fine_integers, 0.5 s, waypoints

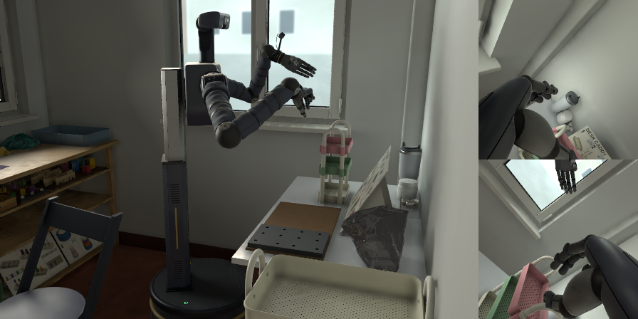R 446 -245 426, 44 35 -83, 29 82 50, 33, tips 15 23 124, 24 71 126, 6 71 126, -10 40 66, -21 39 60. L 539 116 583, 38 -86 -33, -84 -47 25, 96, tips 15 12 123, 21 -106 124, 4 -106 125, -13 -107 122, -28 -104 102. Base. Camera -30 -2039 690, 11 96 -25, 99 -11 0
44633,-24475,42599,5704,26351,6365,3269,1539,2304,12389,2397,7065,12557,592,7082,12556,-951,4032,6623,-2087,3911,5973,53937,11561,58343,18825,-8882,11211,9600,1503,1197,12309,2112,-10564,12424,398,-10617,12530,-1256,-10691,12154,-2815,-10436,10223,0,0,0

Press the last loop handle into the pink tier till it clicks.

done
